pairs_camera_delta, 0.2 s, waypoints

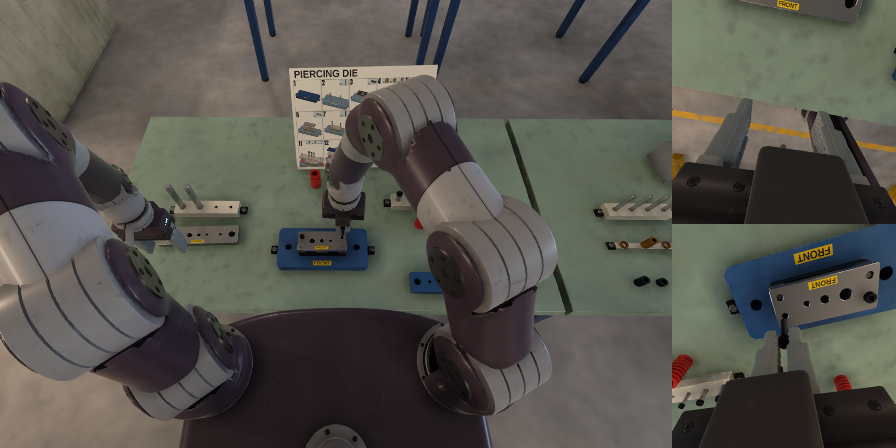R 18 3 836, 0 47 88, -100 -6 3, 12. L -381 49 743, 0 49 87, 100 -1 0, 63. Base. Head -1 61. Camera 1729, 0 -48 -88

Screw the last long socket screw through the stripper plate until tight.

R: position x=-1 y=+5 z=+9 grip=-11 | L: position x=+0 y=+0 z=+0 | base forward=+0 left=+0 turn_left=+0.0 | head pan=-0.1 tilt=+0.0
